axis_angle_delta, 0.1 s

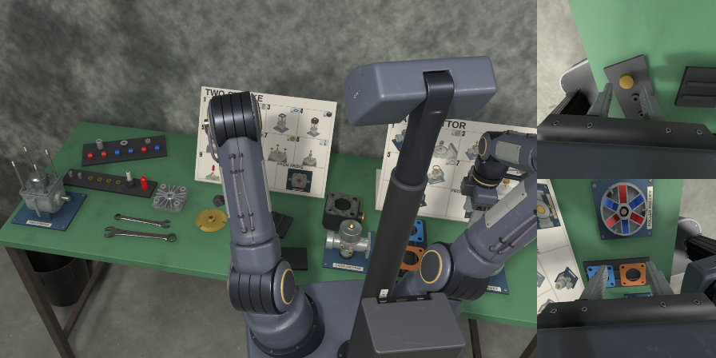R 283 -350 201, 0 0 -100, -97 26 0, 56. L 344 202 63, 0 0 -100, 86 -51 0, 40. Base. Camera -546 266 1137, 73 -9 -68, -10 -99 2

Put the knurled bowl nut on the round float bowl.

right position: 0.0 0.0 0.0
left position: 0.0 0.0 -2.5; rotation: -0.65 -0.62 0.44 0.1
